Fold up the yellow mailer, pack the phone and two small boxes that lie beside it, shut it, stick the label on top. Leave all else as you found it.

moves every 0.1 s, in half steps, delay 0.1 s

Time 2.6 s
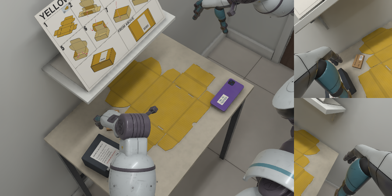C558 R546785518501600500421501561119t521486652i530630654m506630655e660791531 L454800398501600500579499439119t522514652i530370654m506370654e478803283

hold
B496500499
B485502497
B470503495
B455505493
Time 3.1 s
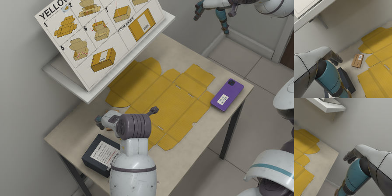C558 R549786517501600499421501561119t521486652i530630654m506630655e662791529 L456801398501600499579499439119t522514652i530370654m506370654e479803282

B444506491
B437507490
B436507489
B440506490
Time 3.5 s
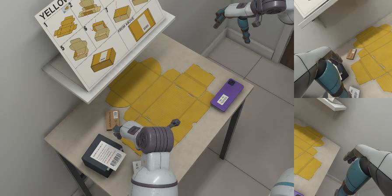C558 R570785502501600500423501563119t521486652i530630654m506630655e681791514 L475800385501600500578499437119t522514652i530370654m506370654e492803271

B449505491
B460504493
B474503495
hold
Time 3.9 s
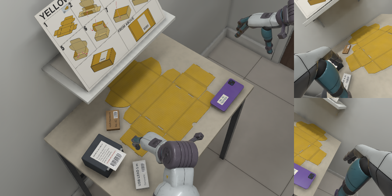C558 R588784490500600500424500565119t521486652i530630654m506630655e701791498 L490800375500600500576500435119t522514652i530370654m506370654e506803260

hold
hold
hold
hold
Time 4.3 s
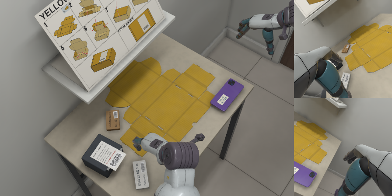C558 R588785490501600500424501565119t521486652i530630654m506630655e703791496 L490801375501600500576499435119t522514652i530370654m506370654e507803259

hold
hold
hold
hold
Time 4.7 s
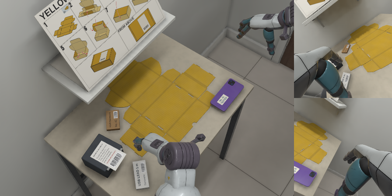C558 R589785489501600500424501565119t521486652i530630654m506630655e703791496 L490800375501600500576499435119t522514652i530370654m506370654e507803259

hold
hold
Lt508495502i500496499m500499500
Lt545468501i502482492m500489498
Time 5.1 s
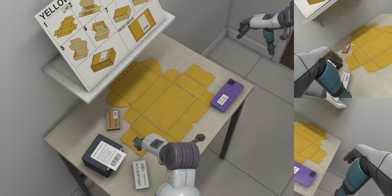C558 R589785489501600500424501565119t521486652i530630654m506630655e703791496 L490800375501600500576499435119t522514652i530370654m506370654e507803259

Lt572431484i504470484m500472494
Lt564400459i506463475m500458485
Lt517392442i506469474m501455475
Lt481420452m501469478
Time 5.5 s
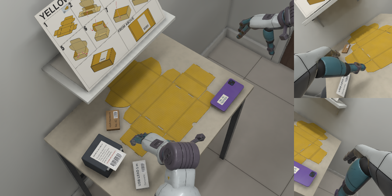C558 R589785489501600500424501565119t521486652i530630654m506630655e703791496 L490800375501600500576499435078t600434629i534338636m506334645e507803259

Lt476460476i502493493m500488490
Lt486489495i499500500m500501501
Lt496509508i491529521m499530519
Lt490527516i488571532m499594518
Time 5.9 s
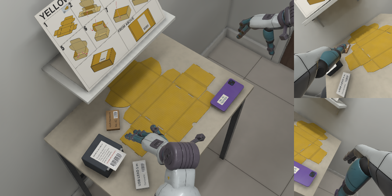C558 R589785489501600500424501565119t521486652i530630654m506630655e703791496 L490800375501600500576499435033t578376594i536330628m506316631e507803259

Lt477544514i491596523m501618480
Lt462554501i497574507m503595448
Lt465545494i500538497
Lt476529491i500512497m501510478
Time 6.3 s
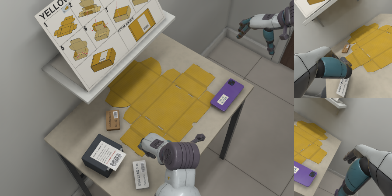C558 R589785489501600500424501565119t521486652i530630654m506630655e703791496 L490800375501600500576499435000t548424607i525430657m507441610e507803259

Lt488512494i500504499m501503491
Lt493502495i501505499m500501494
Ri499500500m500498500 Lt498500497i501504499
Ri497500500m500476498
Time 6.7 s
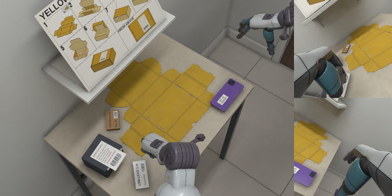C558 R589785489501600500424501565119t521486652i530630654m506630655e703791496 L490800375501600500576499435000t531445602i525437655m508446594e507803259

Ri494500500m501446482 Lm500500499
Ri493500499m502433454 Lt499500499
Rm502450448
Rm502478462
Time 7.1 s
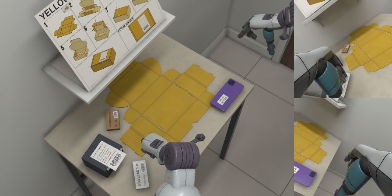C558 R589785489501600500424501565090t521486652i523627654m507566624e703791496 L490800375501600500576499435000t530445600i526439654m508446593e507803259

hold
Rm501498492
Ri499499500m500499494
Rt500503501i499496500 L501504515501510502500
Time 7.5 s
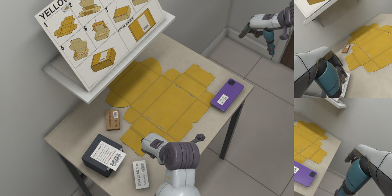C558 R589785489501600500424501565083t521486652i522625654m509554596e703791496 L490800375501600500576499435000t529445600i526439654m508446593e507803259

Rt500507501i500493500 L500512538504524505500
Rt500510501i500493499 L500518557507536508500
Rt500511501i500493499 L500518563508540510500
Rt500510500i500493499 L502518563508540510500
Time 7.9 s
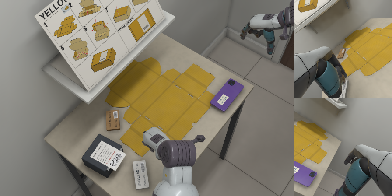C558 R589785489501600500424501565069t522495653i522615655m508554593e703791496 L490802383497600503564504423000t529445600i526439654m508446593e507806261

Rt500511500i500492500 L502518563508540510500
Rt500511500i500490496 L502520563508540510500
Rt500510499i501489491 L500520563508540510500
Rt500510493i502490485 L500520563507540508500
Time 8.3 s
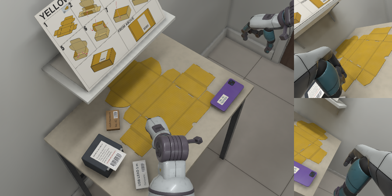C558 R589785489501600500424501565051t522508653i522603653m508554593e703791496 L490806396492599508540511409000t529445600i526439654m508446593e507810267

Rt502511486i503491484 L502518563509540508500
Rt502510483i501497492 L502518563509538510500
Rt501505489i501496495 L499518561509538510500
Rt500505492 L499520561508540510500
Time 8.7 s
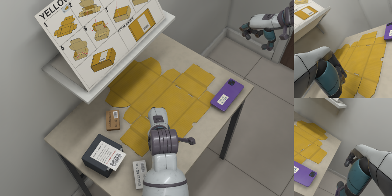C558 R589785489501600500424501565032t524522638i524593637m508554593e703791496 L490809409489598516513517402000t529445600i526439654m508446593e507815275

Rt500502499i500498499 L500518563507540508500
Rt501509497i501493497m500500497 L500520563507540508500
Rt501501499i500499500m500501500 L499520561507538508500
Rt500501500i500497500m500501500 L499520561508538510500
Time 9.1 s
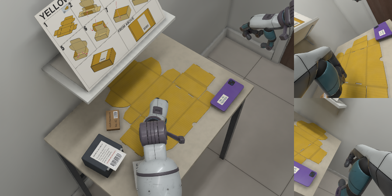C558 R589785489501600500424501565023t524528634i525588634m508554592e703791496 L490813421489597524484522404000t529445600i526439654m508446593e506818285

Rt500498499i500503501m500500502 L499518561508538510500
Ri500502501 L501518561508540510500
Rt500499499 L499518561507540508500
L499518561507540508500
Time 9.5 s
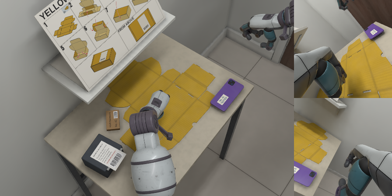C558 R589785489501600500424501565025t524527633i525590635m508554593e703791496 L490816434490594532457525413000t529445600i526439654m508446593e507820297

L500520563505538509500
L498524558505534509500
L495534550504528507500
L489546535504518505500
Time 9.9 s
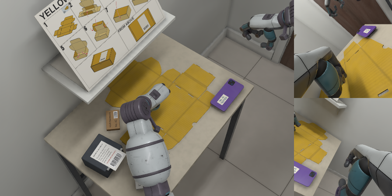C558 R589785489501600500424501565026t524526633i525590635m508554593e703791496 L490821446494592538435525428000t529445600i526439654m508446593e507820312

L485558524
L487552511
L493528504
hold
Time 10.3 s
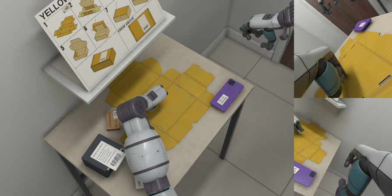C558 R589785489501600500424501565026t524526633i525590635m508554593e703791496 L487830451495592540431525432000t529445600i526439654m508446593e509823318

Li500502499
hold
hold
Li500503499
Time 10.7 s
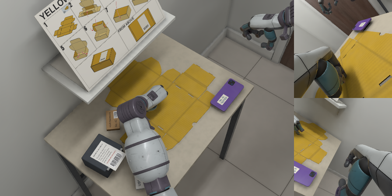C558 R589785489501600500424501565026t524526633i525590635m508554593e703791496 L487830451495592540431525432000t529445600i526439654m508446593e510823318

Li501504499
R496502501 Li501505499
Li500504499
L498506501498500501500i500502499
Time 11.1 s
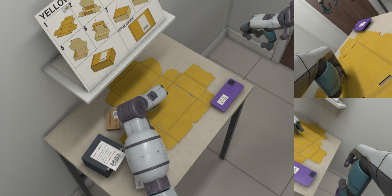C558 R589785489501600500424501565026t524526633i525590635m508554593e703791496 L487830451495592540431525432000t529445600i526440654m508446593e510823318

L497506499
hold
Li500501500
R497500499
R494504496496500501500
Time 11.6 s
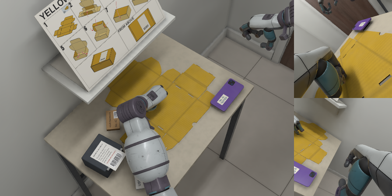C558 R589785489501600500424501565026t524526633i525590635m508554593e703791496 L487830451495592539431525432000t529446600i526440654m508446593e510823319

R488506489492500503500e498500501
R484510482489500506500
R479510473485500507500e498500501 Li500502499
R474514466479500507500e496500501
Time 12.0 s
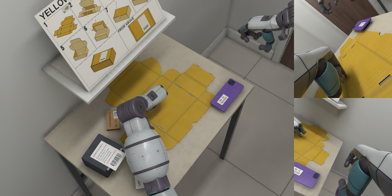C558 R586786486498600495424502565026t524526633i525590635m508554593e703791496 L487830451495592539431525432000t529446600i526440654m508446593e509823318

R468514462475502508500e496498501
R464518455472504509500e494502500 Li500501500
R463516445468504511500e494502500
R460518437461504511500e494504500
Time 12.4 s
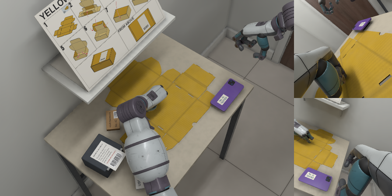C558 R580789477492597478425509566026t524526633i525590635m508554593e701791496 L487830451495592539431525432000t529446600i526440654m508446593e509822319

R459514433457506510500e492504501 Li500502499
R460514429452508507500e492504501
R458508423447512507500e492502501
R458504419441514505500e492502501 Li500501500
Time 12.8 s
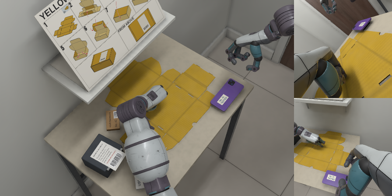C558 R571791462485586451427524564026t524526633i525590635m508554593e699792496 L487830451495592539431525432000t529446600i526440654m508446593e509823318

R460498416435516502500e492504501
R460496416430518500500e489504499
R458488419427520495500e487504500
R459484421423522490500e487504500
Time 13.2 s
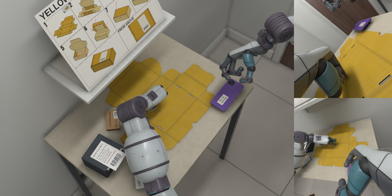C558 R563790444477557421434551556026t524526633i525590635m508554593e697792497 L487830451495592539431525432000t529446600i526440654m508446593e509823318

R459478427419524485500e485504501
R459476433415526478500e485506501 Li500502499
R458470442411528473500e485502501
R454466450407530467500e484498501
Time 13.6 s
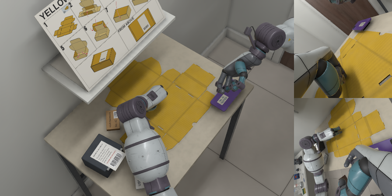C558 R554783429466511407450582528026t524526633i525590635m508554593e693793497 L487830451494592539431525432000t529446600i526440654m508446593e509823318

R451464459403530462500e484496503 Li500501500
R449468468401530457500e482496502
R445468480400530451500e478490503
R443472487398530447500e476486504
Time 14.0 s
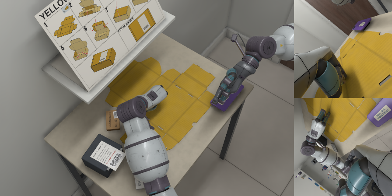C558 R543774421444465425475594475026t524526633i525590635m508554593e689792497 L487830451495592539431525432000t529446600i526440654m508446593e509823319

R440482497397532443500e477484506
R441494507398532441500e478482505
R444508514400532440500e477476506 Li500502499
R446520522402532440500e477474506
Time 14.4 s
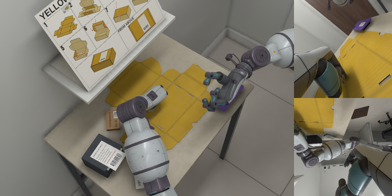C558 R530770423415456471495561421026t524526633i525590635m508554593e684789498 L487830451495592539431525432000t529446600i526440654m508446593e509823318

R449532530407534440500
R452538535410536443500 Li500501500
R456542538415538446500
R459542541419540451500
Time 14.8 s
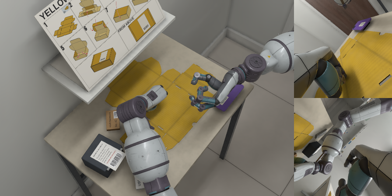C558 R519778431402488513486503401026t524526633i525590635m508554593e679784499 L487830451495592539431525432000t529446600i526440654m508446593e509823319

R461538542422542454500 Li500501499
R467538540425544457500e461488498
R472534537429546462500e460486499
R479534532432546466500e456492495 Li500500499
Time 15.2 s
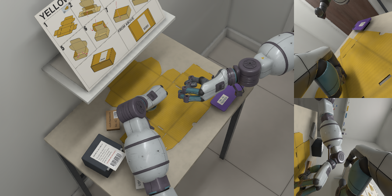C558 R512787440412532535454462420026t524526633i525590635m508554593e672782499 L487830451495592539431525432000t529446600i526440653m508446593e509823318

R486536528434546467500e458496495 Li500499500
R492538521436546466500e458494495 Li500501499
R499540515441546469500e458494495 Li500500499
R505542509446544469500e458494493
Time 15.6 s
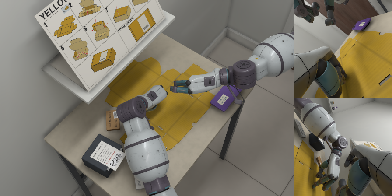C558 R511796445435567536424448460026t524526633i525590635m508554593e664780498 L487830451494592539431525432000t529446600i526441653m508446593e510822318

R510540505450544470500e460494492
R516538499455542471500e461494492 Li500499500
R522536495459542471500e461494492
R525532492463540472500e464494493 Li500498500
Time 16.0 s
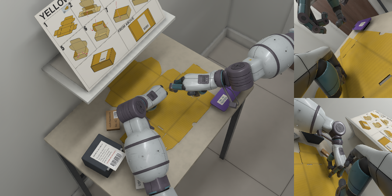C558 R514805445460588524409458502026t524526633i525590635m508554593e656779497 L487830451494592539431525432000t529446600i526440653m508446593e510822318

R527528491468540473500e466490494
R527526491473538475500e465494490 Li499497500
R528522489475534477500e470492491 Li499497500
R530520488480532477500e472494492 Li499496500
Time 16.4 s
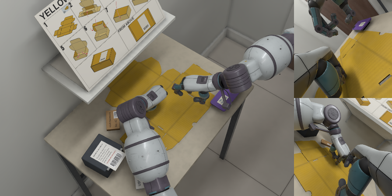C558 R521812443481597511408478534026t524526633i525590635m508554593e650779496 L487830451494592539431525432000t529446600i526440654m508446593e509823318

R530514488482528478500e472492492 Li499495501
R528514489485526480500e474496492 Li499494501
R526510489488524483500e479494494 Li499494501
R522508491491520484500 Li499494501
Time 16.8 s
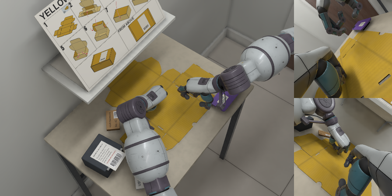C558 R527815440495600501415496552026t524526633i525590635m508554593e645778494 L487830451494592539431525432000t529446600i526439654m508446593e509823318

R521506493493518485500 Li499494501
R517504494496514487500 Li499494501
R513502496497512491500 Li499494501
R509502497497508492500 Li499493501
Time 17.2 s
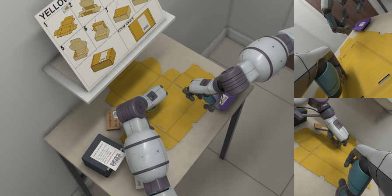C558 R532816438504600496422506562026t524526633i525590635m508554593e642777493 L487830451494592539431525432000t529446600i526439654m508446593e509823318

R506502498498506494500
R504502499
Li499493501
hold
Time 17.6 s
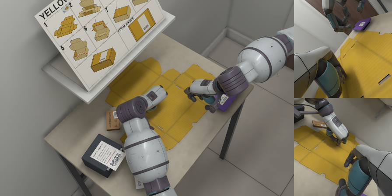C558 R533816437507600494424509565026t524526633i525590635m508554593e641777493 L487830450494592539431525432000t529446600i526438654m508446593e509823318

hold
R498538501 Li499493501
R499574503e510534499
R501588502e512540498
R501566502e513532500
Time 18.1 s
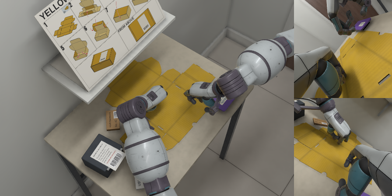C558 R533823437507600494424509565026t524526633i525590635m508554593e641781493 L487830450494592539431525432000t529446600i525438654m508446593e509823318

R502538499e506524498
R500514500e504508501
hold
hold
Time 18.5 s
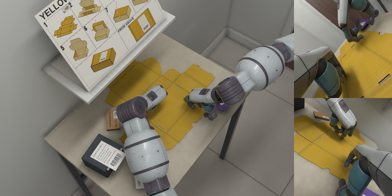C558 R533832437507600495424509565026t524526633i525590635m508554593e643785492 L487830451494592539431525432000t529446600i525437654m508446593e509822318

hold
Ri504493503
R498502501i505487495
Ri504487495
Ri503487494
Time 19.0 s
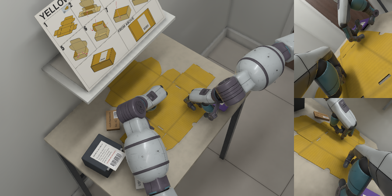C558 R533832437507600495424509565023t524526633i528584636m508554593e643785492 L487830451494592539431525432000t529446600i525437654m508446593e510822318

Ri502488493
Ri501489492
Ri500489492
Ri499490491
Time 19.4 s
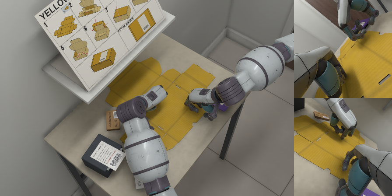C558 R533832437507600495424509565015t524526633i532568626m508554593e642785492 L487830451494592539431525432000t529446600i525437654m508446593e510822318

Ri499491491
Ri499492490
Ri499492490 Li499495501
Ri499493490
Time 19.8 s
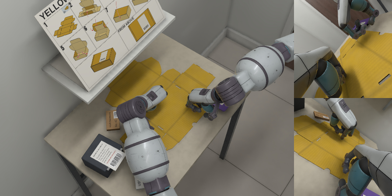C558 R533832437507600495424509565009t524526633i530556615m508554593e642785492 L487830451494592539431525432000t529446600i525437654m508446593e510822318

Ri499494490
R500492500i500495489
R500480500i500495489
R500474500i500496489
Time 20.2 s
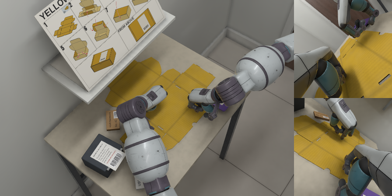C558 R533832437507600495424509565005t524526633i529548602m508554593e642785492 L487830451494592539431525432000t529446600i525438654m508446593e510822318

Ri500498492
hold
hold
hold
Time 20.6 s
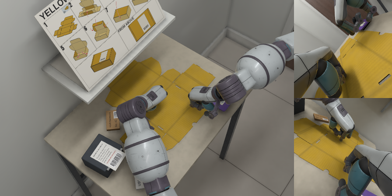C558 R533828437507600494424509565003t524526633i530544590m508554593e642783493 L487830451494592539431525432000t529446600i525438654m508446593e510822318

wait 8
R500514500 L501502502
R501528502 L501498502
R501538502 L501494502
R500534500e507512502 L500492500
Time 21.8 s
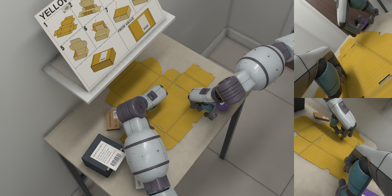C558 R533832437507600495424509565003t524526633i530544590m508554593e642785492 L487830451494592539431525432000t529446600i525437654m508446593e509822319

R501522497 Li500500501
Li500501500
L500498500i501503499
hold
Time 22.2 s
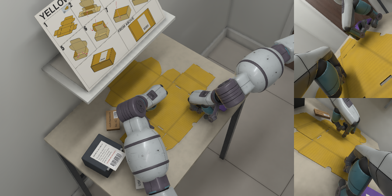C558 R533835437507600495424509565003t524526633i530544590m508554593e643786492 L487829451494592539431525432000t529445600i525437654m508446593e509822319

hold
Li500501500
hold
R502500499
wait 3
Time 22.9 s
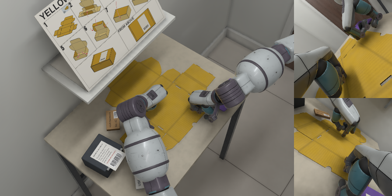C558 R534835437507600495424509565003t524526633i530544590m508554593e643786492 L487829451494592539431525432000t529445600i526440654m508446593e509822319

R500502500
R500508500
R500512500
R500512500
R500512500
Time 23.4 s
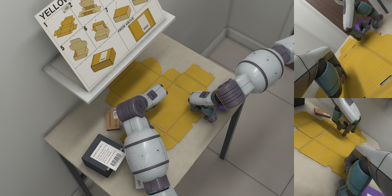C558 R534837437507600494424509565003t524526633i530544590m508554593e643787492 L487829451494592539431525432000t529445600i526440654m508446593e509822319

R500512500
R500512500
R500500500
hold
